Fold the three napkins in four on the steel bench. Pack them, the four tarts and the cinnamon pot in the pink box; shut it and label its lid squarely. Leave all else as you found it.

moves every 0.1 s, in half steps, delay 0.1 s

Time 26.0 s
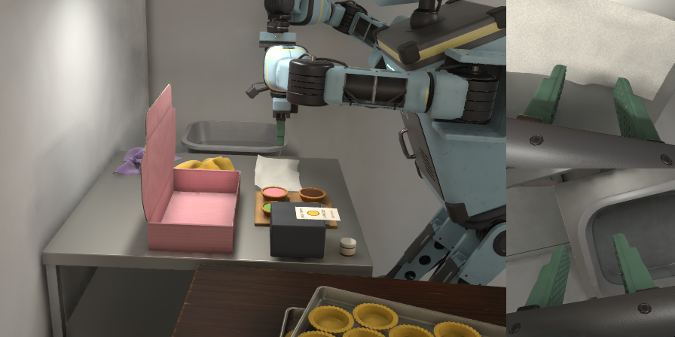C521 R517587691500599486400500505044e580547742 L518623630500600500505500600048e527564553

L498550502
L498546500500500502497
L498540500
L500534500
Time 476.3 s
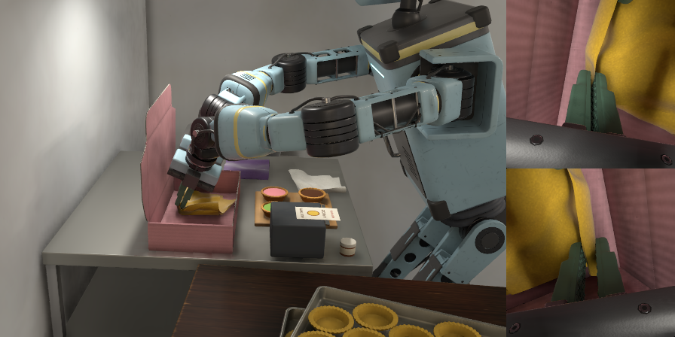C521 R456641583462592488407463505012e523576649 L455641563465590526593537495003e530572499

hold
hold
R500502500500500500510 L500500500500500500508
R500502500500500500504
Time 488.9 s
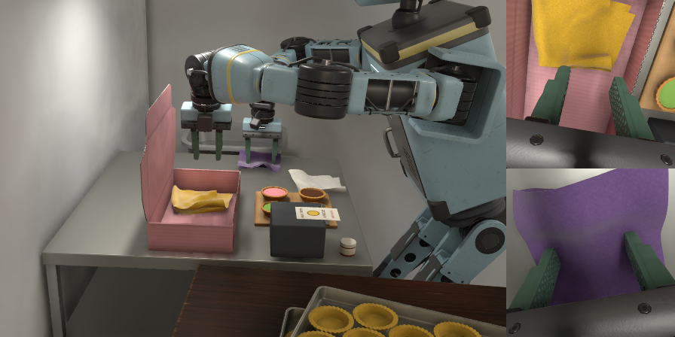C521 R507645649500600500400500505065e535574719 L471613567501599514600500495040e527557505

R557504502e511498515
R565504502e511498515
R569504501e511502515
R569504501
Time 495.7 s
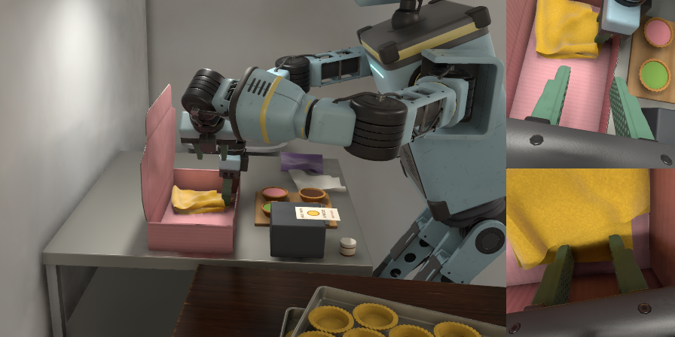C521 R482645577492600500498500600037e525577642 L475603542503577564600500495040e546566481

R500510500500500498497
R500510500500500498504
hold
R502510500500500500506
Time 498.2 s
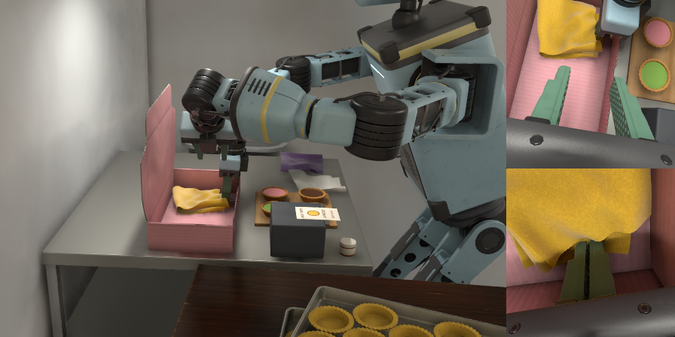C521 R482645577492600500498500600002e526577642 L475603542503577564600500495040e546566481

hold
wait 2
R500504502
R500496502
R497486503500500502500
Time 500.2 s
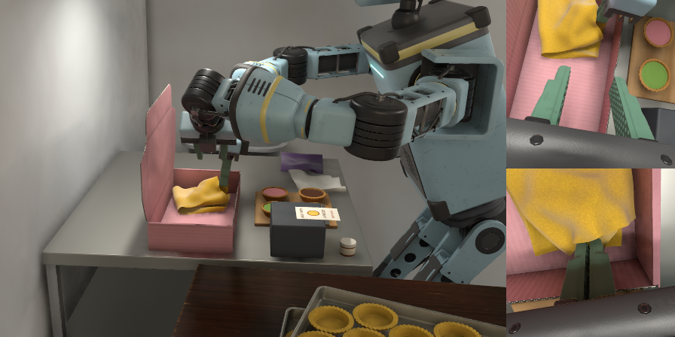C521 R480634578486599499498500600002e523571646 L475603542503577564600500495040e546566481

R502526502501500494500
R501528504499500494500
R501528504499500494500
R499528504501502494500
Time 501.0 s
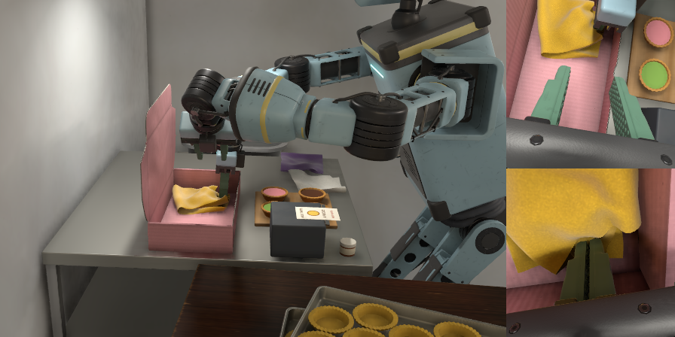C521 R480643579494600500498500600006e525577643 L475603542503577564600500495040e546566481

hold
R500500500500500500511
hold
hold
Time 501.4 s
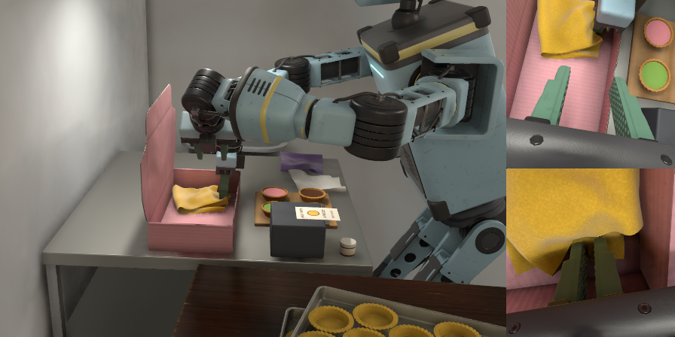C521 R480644579494600500498500600012e525578643 L475603542503577564600500495040e546566481

R500500500
hold
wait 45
R500500500500500500510
hold
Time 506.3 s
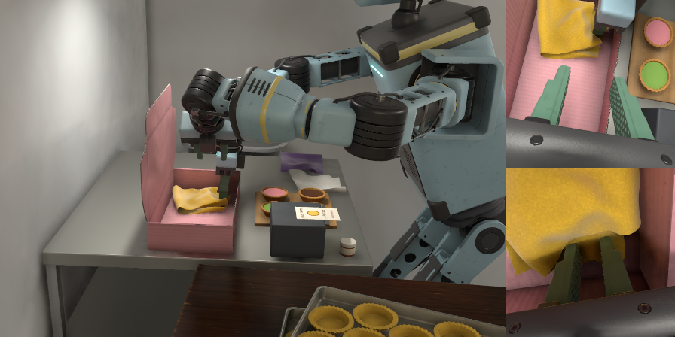C521 R480644579494600500498500600029e525578643 L475603542503577564600500495040e546566481

hold
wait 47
R500500500500500500510
hold
R500502500
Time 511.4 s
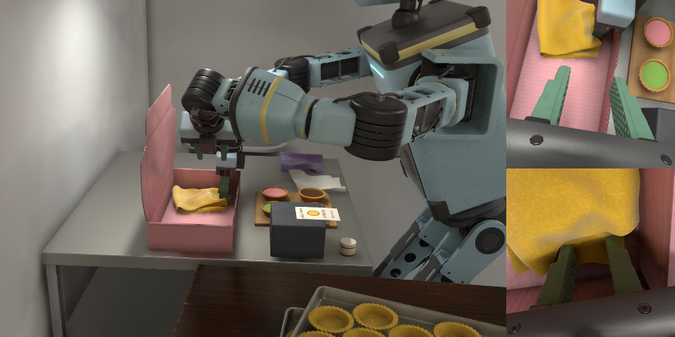C521 R480644579494600500498500600040e525578643 L475603542503577564600500495040e546566481

hold
hold
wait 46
R500504500
R500508500
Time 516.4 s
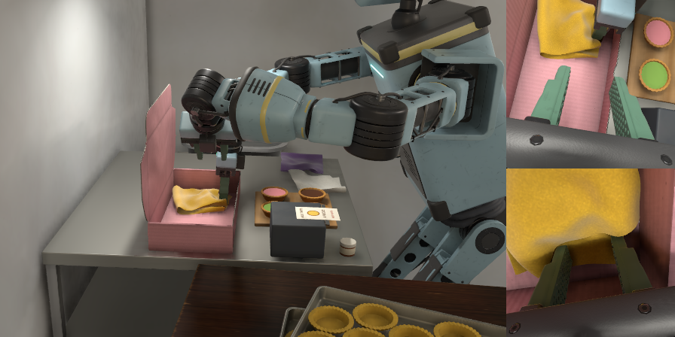C521 R480644579494600500498500600041e525578643 L475603542503577564600500495040e546566481

R500510500
R500512500
hold
R500514500500500498494
hold
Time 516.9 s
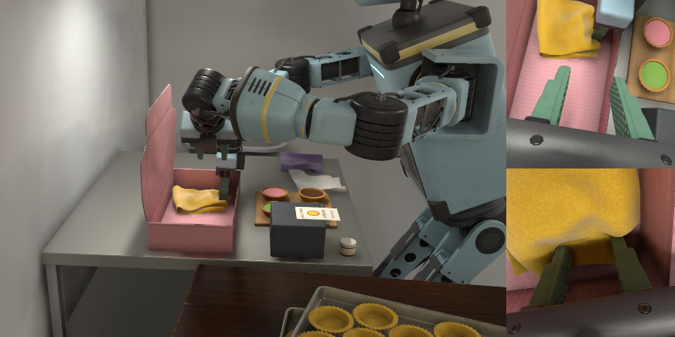C521 R480644579494600499498501600040e525578643 L475603542503577564600500495040e546566481

hold
R501512504
R501512504502500500496
hold
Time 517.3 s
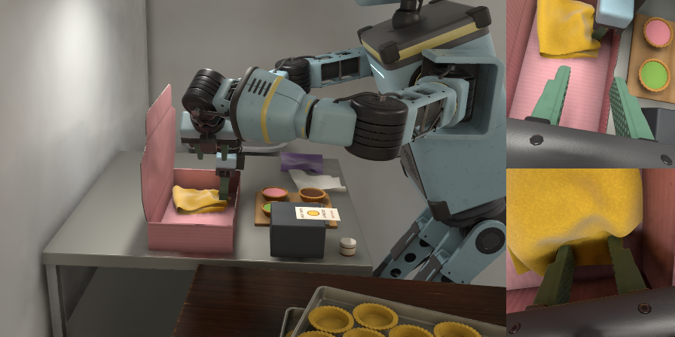C521 R480644579494600499498501600035e525578643 L475603542503577564600500496040e546566481

R499512504504500501496
hold
R501512504502500498494
hold
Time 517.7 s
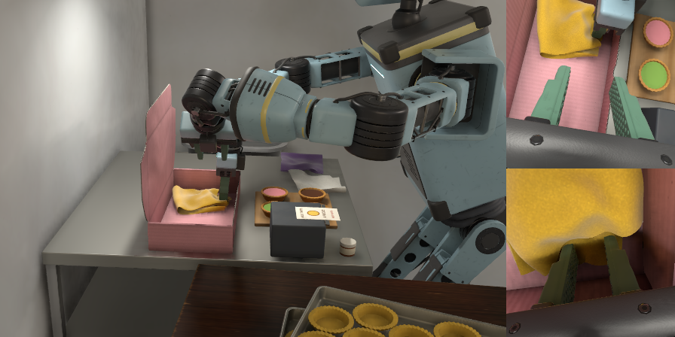C521 R480644579493600499498501600028e525578643 L475603542503577564600500495040e546566481

R499512506502500498496
hold
R499512504502500500495
hold
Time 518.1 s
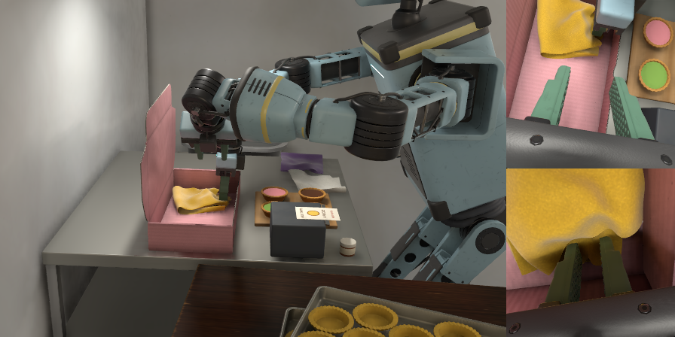C521 R480644579494600499498501600020e525578643 L475603542503577564600500495040e546566481

R499512506504500499495
hold
R501512504502500500497
hold
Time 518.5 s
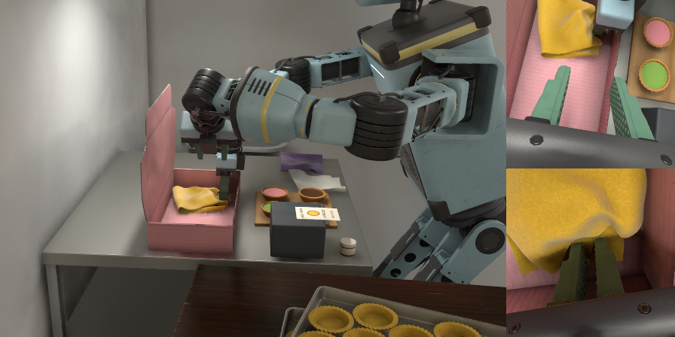C521 R480644579494600499497501600008e525578643 L475603542503577564600500496040e546566481

R499512506502502498497
hold
hold
R501512506502500500500
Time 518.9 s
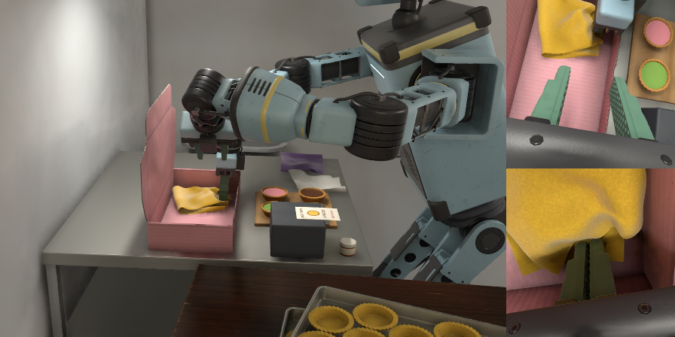C521 R480644579494600499498501600002e526578643 L475603542503577564600500495040e546566481

hold
hold
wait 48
R499504504502498500500
R499494504
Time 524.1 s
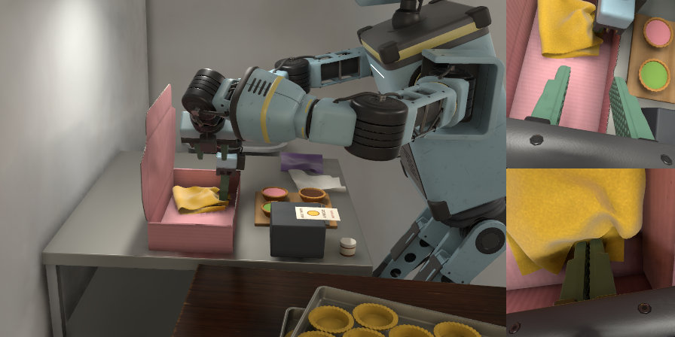C521 R480644579494600499498501600002e525578643 L475603542503577564600500495040e546566481

R499480504502498502500
R500468502501498506500
R500462502501498506500
R500462502501498504500
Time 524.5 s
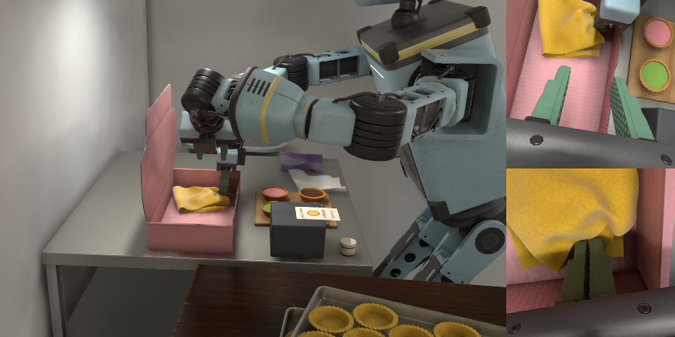C521 R480641579491600499496500600002e524576645 L475603542503577564600500495040e546566481

R498464500501498504500
R498468500501498504500e498474508
R498474502499498504500
R500482502
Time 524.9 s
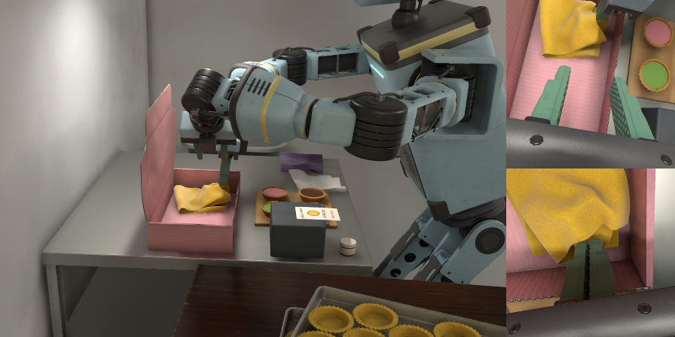C521 R480633580488599500495499600002e523571647 L475603542503577564600500495040e546566481

hold
hold
hold
hold
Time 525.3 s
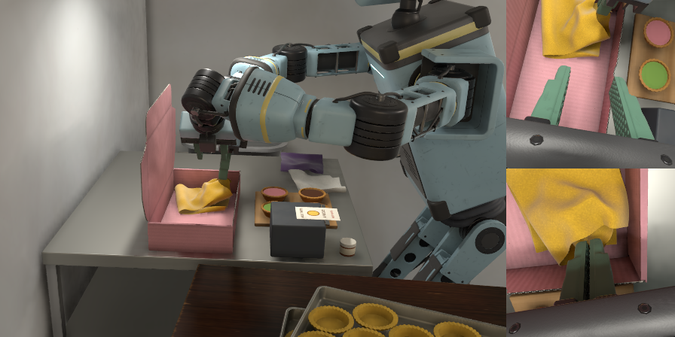C521 R480630580487599499495500600002e523569648 L475603542503577564600500496040e546566481

hold
R500486500500498502500
R500468502499494504500
R499454506499492504500
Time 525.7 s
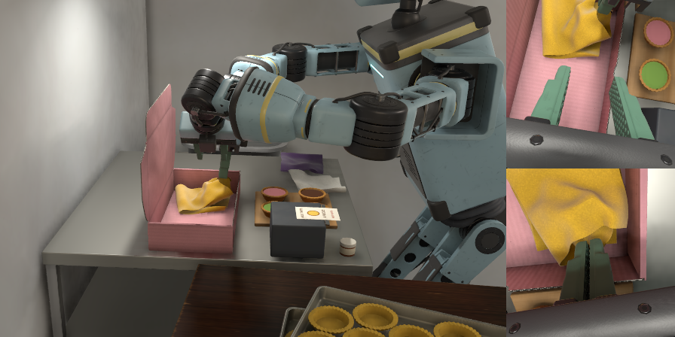C521 R480628580486599499493500600002e523569648 L475603542503577564600500495040e546566481

R500448510499490504500
R499440512499488504500
R499436514499486504500
R500430516499484504500e496458526
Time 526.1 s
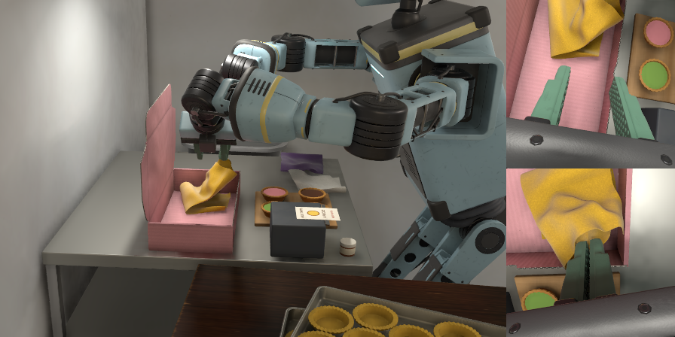C521 R480616582483598497485500599002e522563653 L475603542503577564600500495040e546566481

R500428518499482506500e497456530
R500428518499482506500e499460531
R500430520499482506500e500464529
R500432520499482506500e503466533
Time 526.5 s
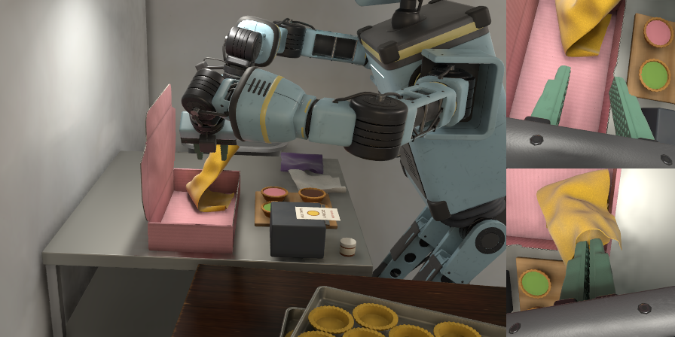C521 R480601586479598494472500596002e521554659 L475603542503577564600500495040e546566481

R499434522498480508500
R501436525496478507500
R502436527497478505500
R503432531497476505500
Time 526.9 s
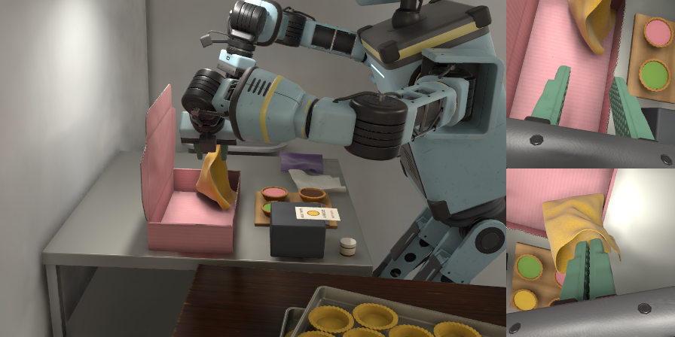C521 R480584592475596487456500590002e522546669 L475603542503577564600500495040e546566481

R502432535495472505500
R503432542494470507500e507476553
R505434544494470507500e511476554
R504440546494470507500
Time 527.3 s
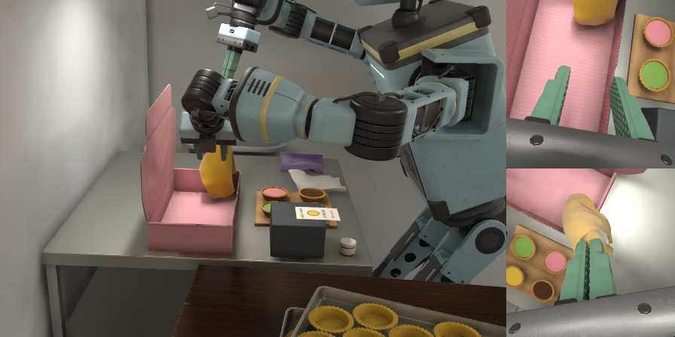C521 R480571599474594479439501580002e523543677 L475603542503577564600499496040e546566481

R504448548494470507500
R504462548495472505500 L501500506
R506474548495474505500 L503500515
R507486551497474503500 L504498528502500500500
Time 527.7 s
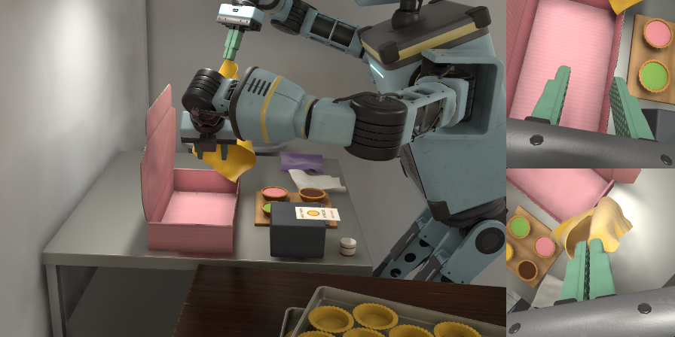C521 R482561611475592468422501563002e526542692 L475603543503577564600499496040e546566481

R506492555498474502500 L506496540e497494503
R509496559496474501500 L507496551502500500500e490492508
R510496566496476501500 L509496559
R511498570496474501500 L512496568502500498500
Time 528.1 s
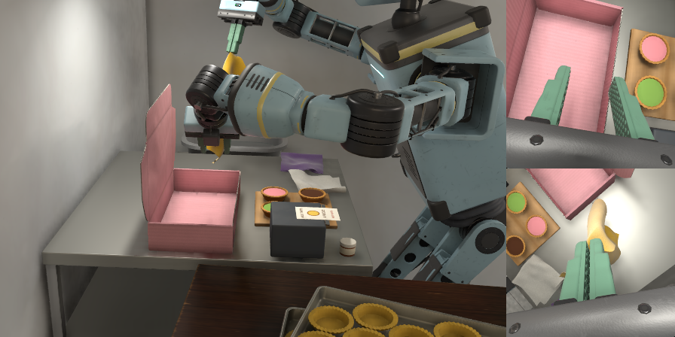C521 R484559624480590461412501547002e528546704 L477602554503576565600500496040e544565483

R511496570496474501500e522516556 L510494574504500499500
R511498572496474501500 L511494578504500501500
R513496572496476501500 L513494583504502501500e476494523
R513498570498476500500 L514494585e474492527
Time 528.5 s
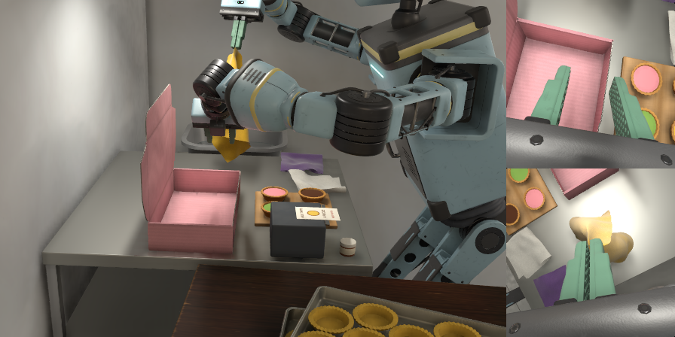C521 R487558639487588455404501529002e534550716 L479600570503574567600500495040e540565487

R512498568498478500500 L512494585504500499500e473494529
R511500564498480502500 L513496583
R509496559496482501500 L511492578504500501500
R509498551498484500500 L512494576
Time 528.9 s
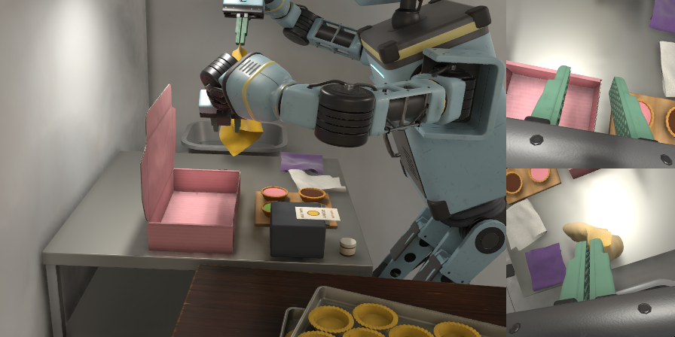C521 R489558651493587452401500515002e538552722 L482599586504573568600500495040e535564492

R509498545498486500500 L511494570502500500500
R505500534498490500500 L509494561e479492530
R503502523500494500500 L507496551502500500500e482490527
R502500511500496500500 L506496540e487494520
